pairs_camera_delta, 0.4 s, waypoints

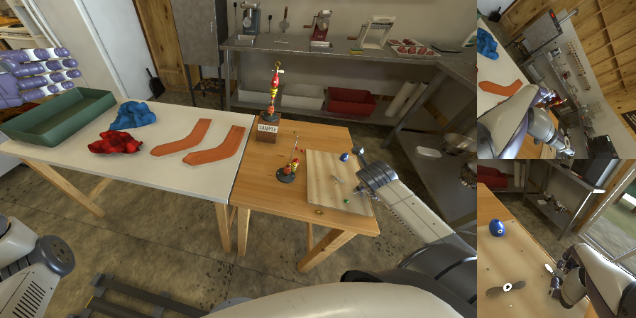R 468 121 663, -4 51 86, 99 -12 11, 10, tips 17 29 107, 17 65 108, 7 43 74, -10 40 66, -21 39 59. L -293 -146 257, 97 -22 11, 22 56 -80, 96, tips 15 12 123, 21 -106 124, 4 -106 125, -13 -107 122, -28 -104 102. Camera 1386, 0 -69 -73

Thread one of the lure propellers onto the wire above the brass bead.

R: position x=+1 y=+7 z=+12 rotation rx=+0.1 ry=+0.0 rz=+0.0 grip=-1 thumb thumb_x=+1 thumb_y=+0 thumb_z=-1 index index_x=+0 index_y=+0 index_z=+0 middle middle_x=+0 middle_y=+0 middle_z=+0 ring ring_x=+0 ring_y=+0 ring_z=-1 little little_x=+1 little_y=+0 little_z=+0 | L: position x=+0 y=+0 z=+0 rotation rx=+0.0 ry=-0.1 rz=-0.2
